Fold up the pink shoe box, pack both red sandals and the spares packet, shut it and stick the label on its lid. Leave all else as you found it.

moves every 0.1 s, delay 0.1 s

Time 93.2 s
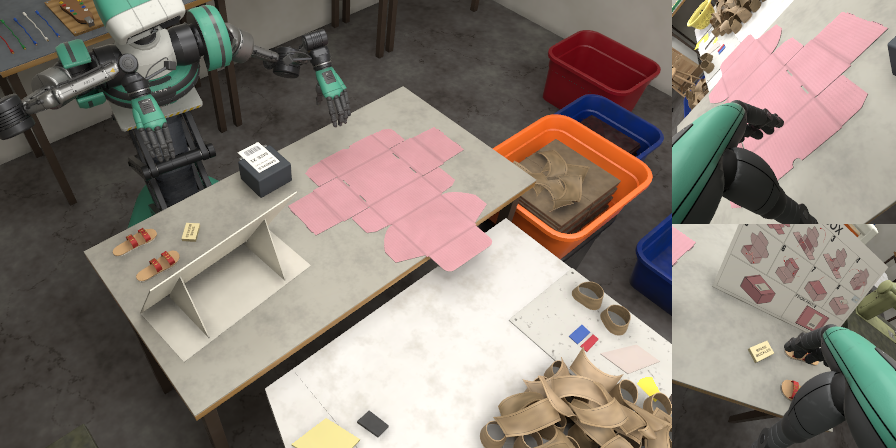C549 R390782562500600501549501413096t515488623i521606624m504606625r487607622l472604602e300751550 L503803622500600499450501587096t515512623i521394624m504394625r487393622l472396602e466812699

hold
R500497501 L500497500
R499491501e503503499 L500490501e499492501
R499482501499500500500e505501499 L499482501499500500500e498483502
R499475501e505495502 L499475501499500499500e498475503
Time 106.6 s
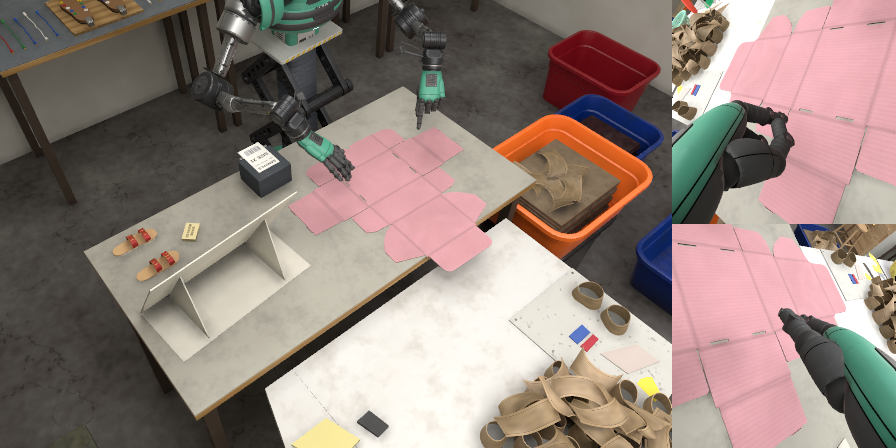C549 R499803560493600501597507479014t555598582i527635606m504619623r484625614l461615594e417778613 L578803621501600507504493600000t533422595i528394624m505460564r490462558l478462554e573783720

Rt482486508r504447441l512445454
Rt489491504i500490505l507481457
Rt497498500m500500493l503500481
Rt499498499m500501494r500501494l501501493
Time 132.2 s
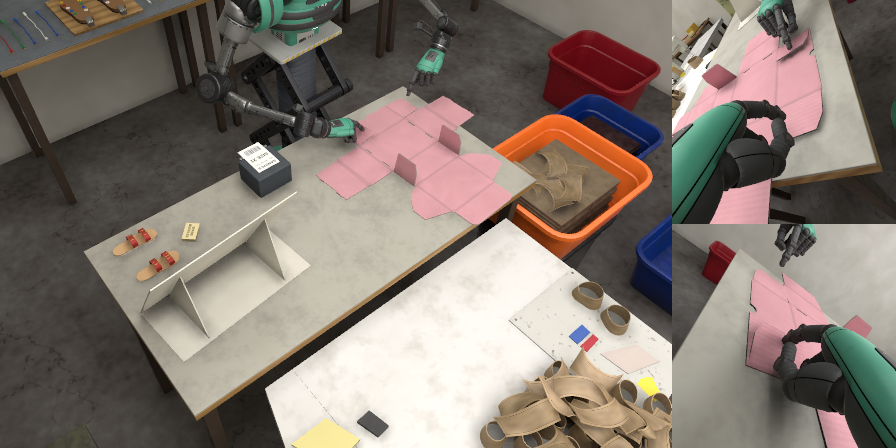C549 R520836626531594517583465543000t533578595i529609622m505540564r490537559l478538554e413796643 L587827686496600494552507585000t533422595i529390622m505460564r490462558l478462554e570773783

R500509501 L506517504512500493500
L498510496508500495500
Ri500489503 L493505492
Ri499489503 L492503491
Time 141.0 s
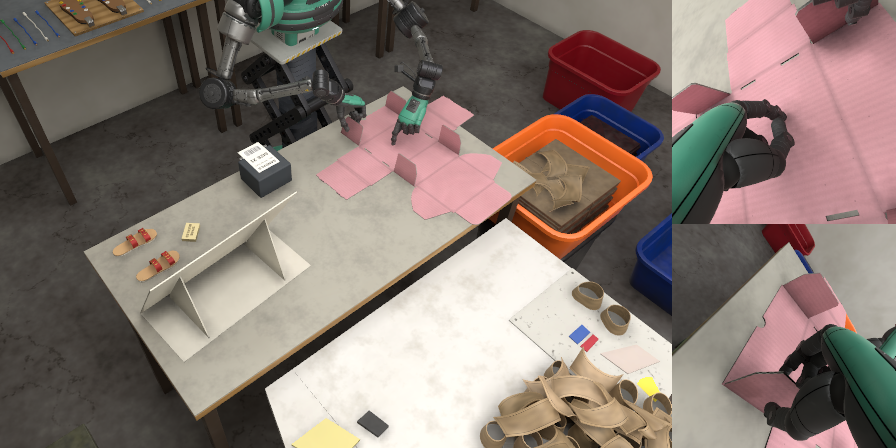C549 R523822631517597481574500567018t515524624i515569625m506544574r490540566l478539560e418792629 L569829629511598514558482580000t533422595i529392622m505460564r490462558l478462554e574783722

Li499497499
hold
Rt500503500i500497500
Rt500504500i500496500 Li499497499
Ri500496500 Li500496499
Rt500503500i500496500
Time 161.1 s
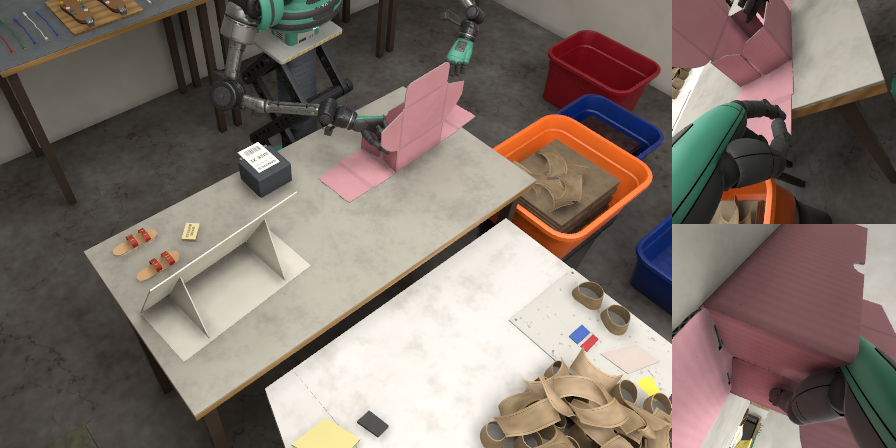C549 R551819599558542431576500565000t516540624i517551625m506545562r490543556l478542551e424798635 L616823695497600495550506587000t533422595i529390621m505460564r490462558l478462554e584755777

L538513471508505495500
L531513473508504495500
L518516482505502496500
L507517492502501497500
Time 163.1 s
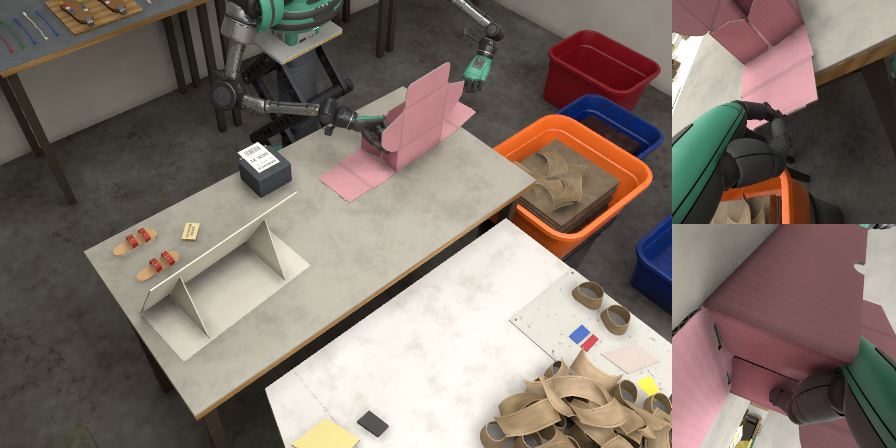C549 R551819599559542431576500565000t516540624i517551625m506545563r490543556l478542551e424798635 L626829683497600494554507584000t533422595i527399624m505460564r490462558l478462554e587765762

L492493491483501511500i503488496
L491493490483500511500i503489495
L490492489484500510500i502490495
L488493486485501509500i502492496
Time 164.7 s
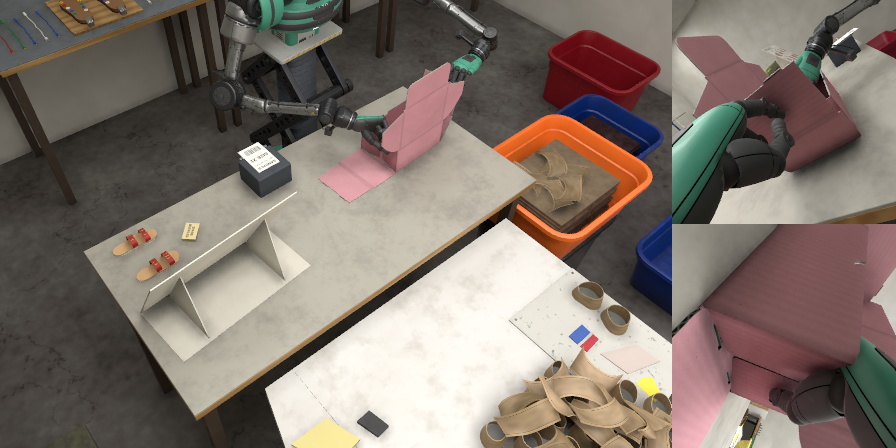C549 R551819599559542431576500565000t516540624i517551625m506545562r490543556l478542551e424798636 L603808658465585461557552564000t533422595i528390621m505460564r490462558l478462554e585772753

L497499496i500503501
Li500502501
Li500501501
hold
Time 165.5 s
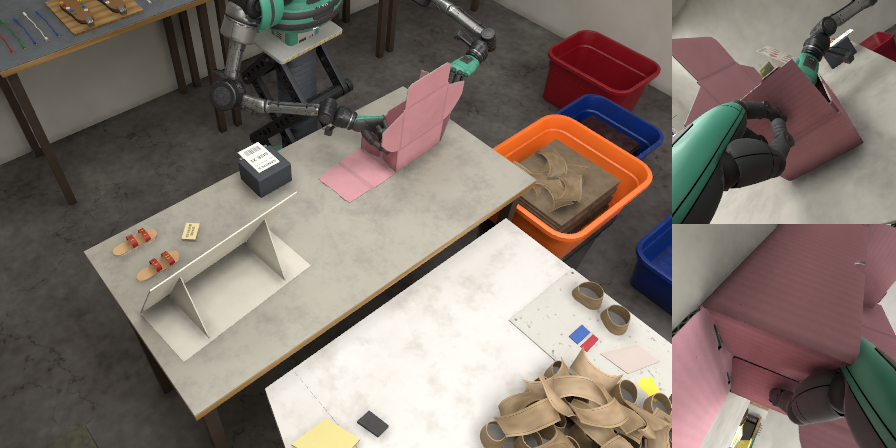C549 R551819599559542431576500565000t516540624i517551625m506545562r490543556l478542551e424798635 L600807654466587463560550563000t533422595i528392622m505460564r490462558l478462554e586772751

L491497489504502497500i500497499e504495493
L495498494i500497499
hold
L500501499i500498499
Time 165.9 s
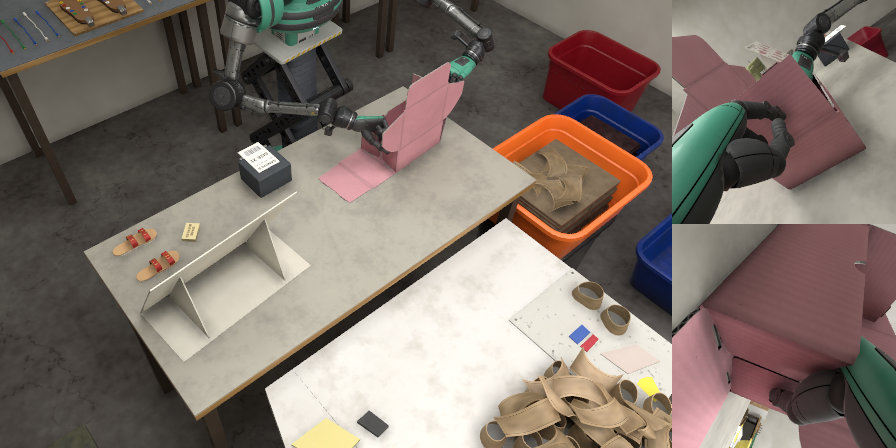C549 R551819599559542431576500565000t516540624i517551625m506545562r490543556l478542551e424798636 L597806651468589468563545563000t533422595i529389622m505460564r490462558l478462554e587770749

Li500500499
Lt500501501i500504501
Lt499514515i498504502m500502510r500502504l501501501
Lt494541529i496505502m500492537r500503524l502505511
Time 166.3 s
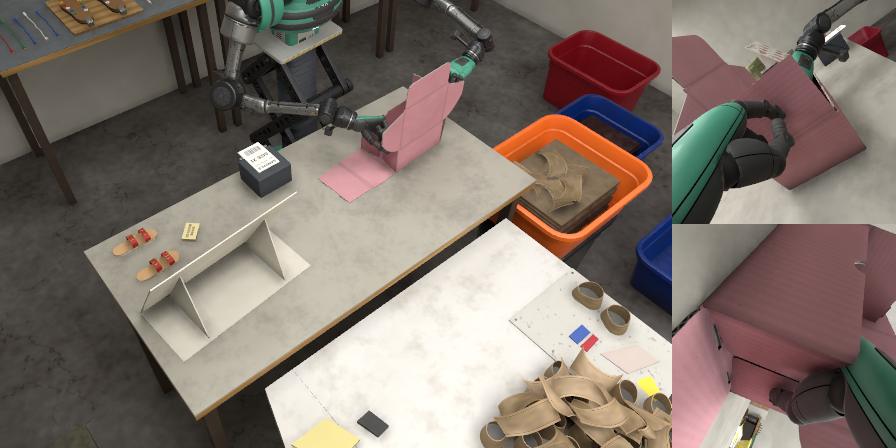C549 R551819599559542431576500565000t516540624i517551625m506545562r490543556l478542551e424798635 L597806651468589468563545563000t533422595i529390622m505460564r490462558l478462554e587770749

Lt488568529i494505502m499464556r497477556l500496539
Lt486573515m497441549r495442559l496464553
Lt488550503i497502502m497443526r497430537l494431536
Lt492528497i497501501m502470506l496442512
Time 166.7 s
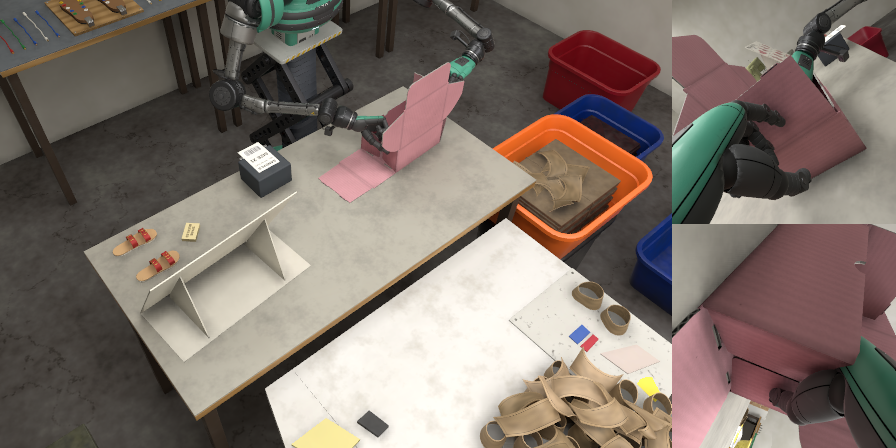C549 R551819599559542431576500565000t516540624i517551625m506545562r490543556l478542551e424798635 L597806651468589468563545563054t523483627i523396624m502431620r488445613l477460593e587770749

Lt496512497m501484500l496469495
Li498497499m501492499r501493498l499489495
L495499497501500499500t499494500i500506500m500504499r500504499l499513503
L484496491503501497500t500486501i500512500m500510499r500511500l500517505
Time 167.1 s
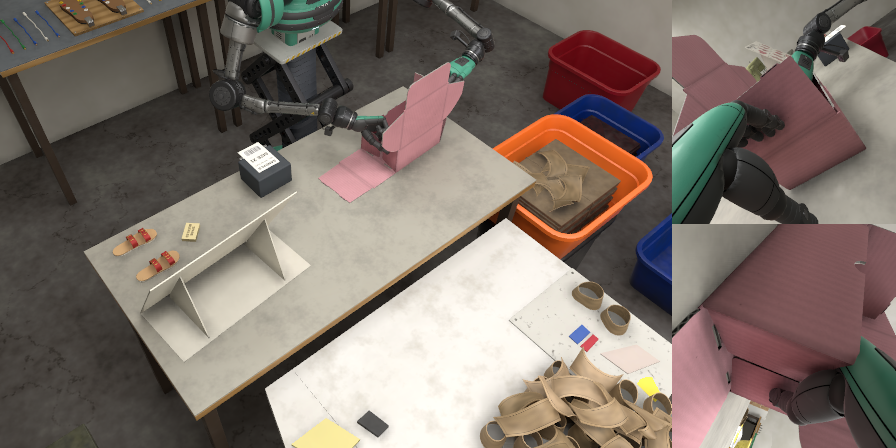C549 R551819599559542431576500565000t516540624i517551625m506545562r490543556l478542551e424798635 L596806651468589468563545563096t515511623i520396625m504395626r487395622l473400604e587770749

L477495486504501496500t500485501i501513501m500511500r500512500l500504502
L478497483504500496500t500488500i500511500m500511500r500512500l500499501
L482500482503500496500t500488500i500511500m500512500r500512500l500503500
L483502483503501496500t500490500i500510500m500512500r500512500
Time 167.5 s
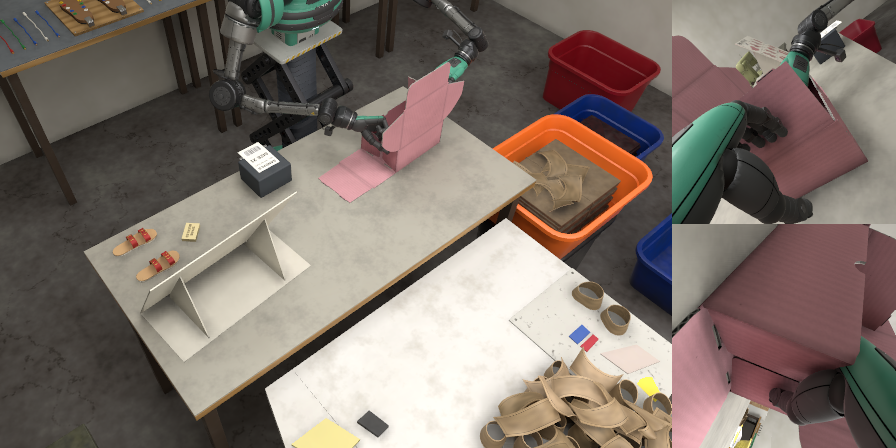C549 R551819599559542431576500565000t516540624i517551625m506545562r490543556l478542551e424798635 L588805646473592473565539565068t515494624i521412626m504411625r487410622l472409609e587770747

L484506483505501496500t500496500i500503500m500505500r500505500
L484509484507501494500t500497500i500501500m500503500r500504500l500502500
L485512485508500492500t500494500i500503500m500502500r500502500
L488513486509500491500t501484498i500506499m500504499e503494485
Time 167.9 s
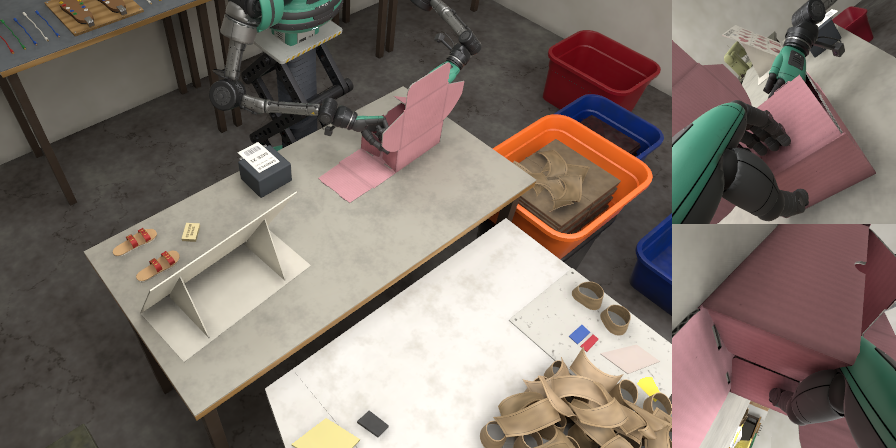C549 R551819599559542431576500565000t516540624i517551625m506545562r490543556l478542551e424798635 L583807640478595478568531566051t515487625i521423625m504420625r487418622l472417609e587770743

L491516489509500490500t499500500i500497500m500500501
L494517492509501490500t499504500i500493501m500499500
L496520495508501491500i500490501
L500520498505500491500i500496500
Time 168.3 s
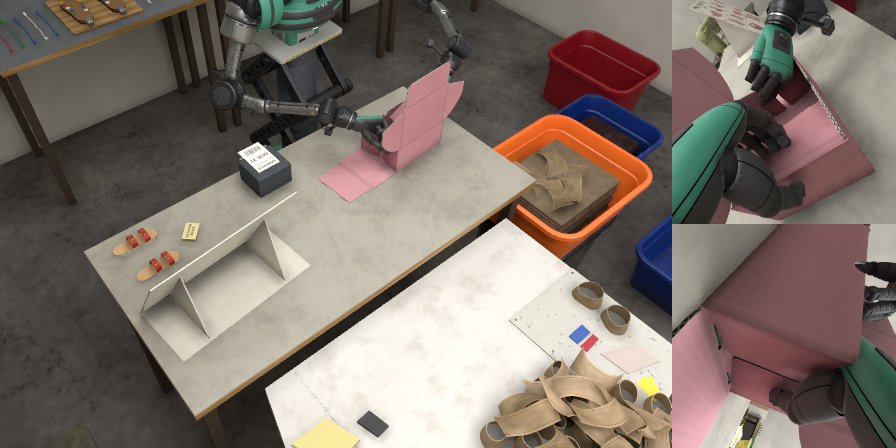C549 R551819599558542431576500565000t516540624i517551625m506545562r490543556l478542551e424798636 L579812636490599490571514569045t515482624i521423625m504421625r487420622l472418609e588768736

L501521500503500491500i501500500
L502520502501500492500i500502500m500501501
L501518501500501493500
L502515501500500493500i500502500
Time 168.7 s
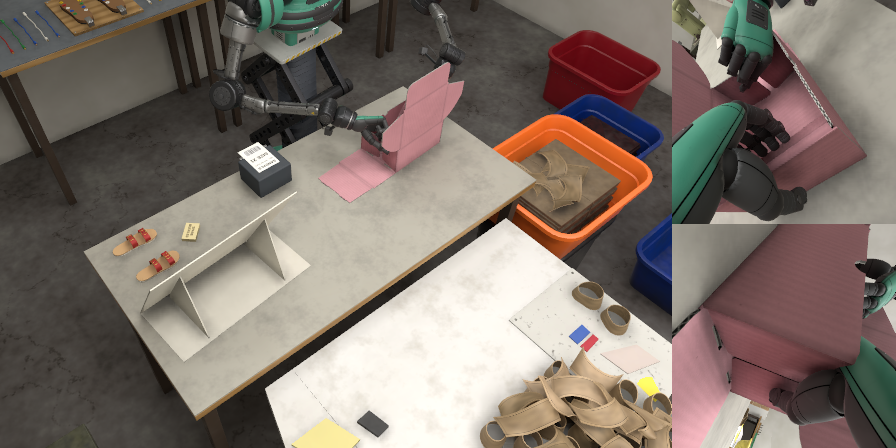C549 R551819599558542431576500564000t516540624i517551625m506545562r490543556l478542551e424798636 L579821636503600495572501569051t515485624i521419625m504420625r487420622l472418609e587770735

L502511501500500493500i500502500
L502508501499500494500m500501500
L501506500498500496500i500502500
L500503500499500498500
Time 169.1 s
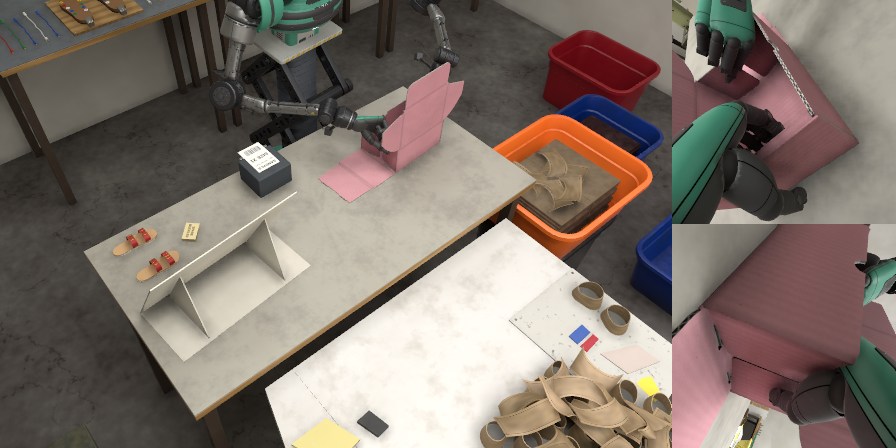C549 R551819599558542431576500564000t516540624i517551625m506545562r490543556l478542551e424798636 L580825637512599493572496569050t515485624i521420625m504421626r487420622l472418609e587770737

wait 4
L501501499
hold
L501501499
hold
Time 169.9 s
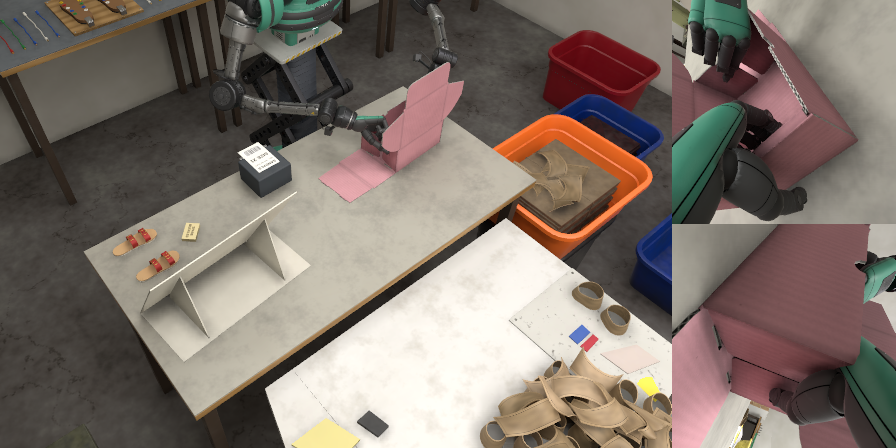C549 R551819599558542431576500565000t516540624i517551625m506545562r490543556l478542551e424798636 L580825637513599493572495569050t515485624i521421625m504421626r487420622l472418609e587770737

hold
L501501500t500495500i500501500m500506500r500505500l500505500
L502501501i500501500
L503502501i499500500m500501500r500505500
Lt500496500i500499500r500505500l500505500
L502501501t500496500r500505500l500505500
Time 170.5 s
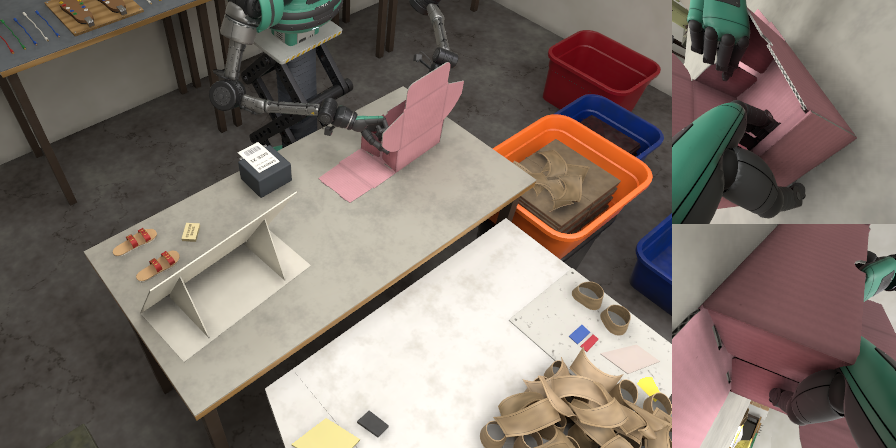C549 R551819599558542431576500565000t516540624i517551625m506545562r490543556l478542551e424798636 L581825637513599493572495569044t515481624i521421625m504423626r487425622l472423609e587770737

L502501501t500496500r500501500l500505500
L502501501t500496500l500505500
L503501501t500496500l500505500
Lt500496500l500505500
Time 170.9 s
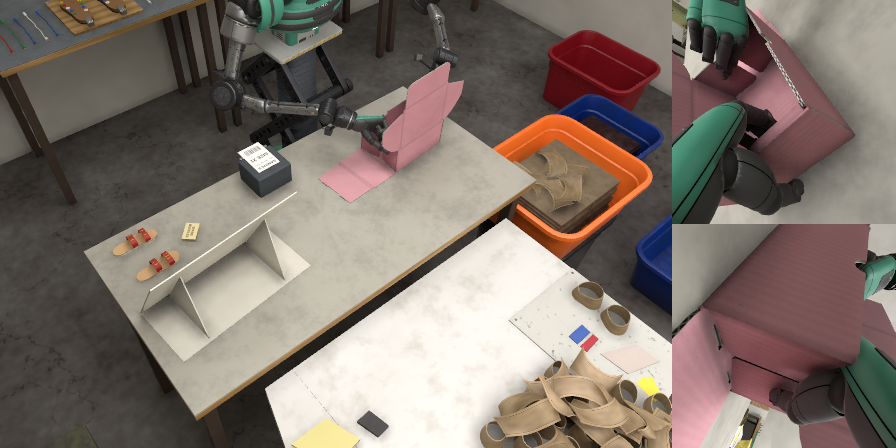C549 R551819599559542431576500565000t516540624i517551625m506545562r490543556l478542551e424798636 L581826638513599493572495569040t515476624i521420625m504422626r487425622l472430609e587770738

L503502501t500496500r500501500l500505500
Lt500496500l501500500
L502501501t500496500
L502501500t500496500l500499500
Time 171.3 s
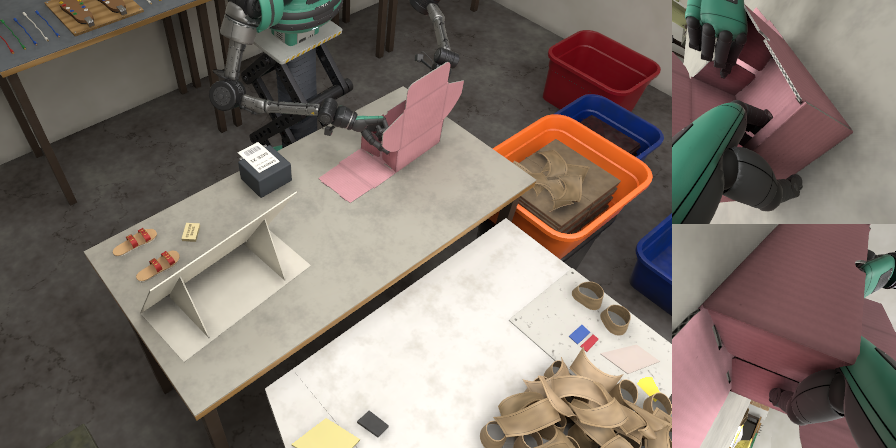C549 R551819599558542431576500565000t516540624i517551625m506545562r490543556l478542551e424798636 L582826638513599493572495569035t515471624i521420625m504422626r487426622l472432609e587770738

Lt500497500
Lt500497500
Lt500497500
Lt500497500
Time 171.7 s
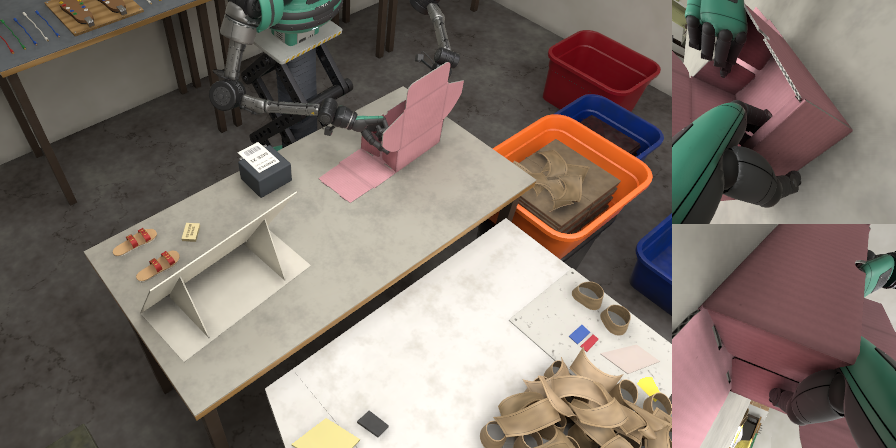C549 R551819599559542431576500565000t516540624i517551625m506545562r490543556l478542551e424798636 L582826638513599493572495569031t515467624i521420625m504422626r487426622l472431609e587770738

Lt500497500
Lt500497500
Lt500497500
Lt500497500
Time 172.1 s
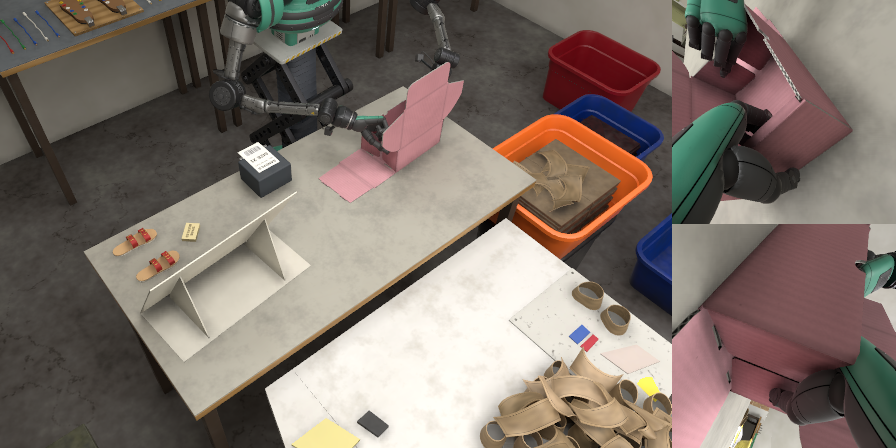C549 R551819599559542431576500565000t516540624i517551625m506545562r490543556l478542551e424798636 L582826638513599493572495569027t515463624i521420625m504422626r487426622l472431609e587770738

Lt500497500
Lt500497500
Lt500497500
Lt500496500
Lt500495498i500503500m500502499r500502499l500495500
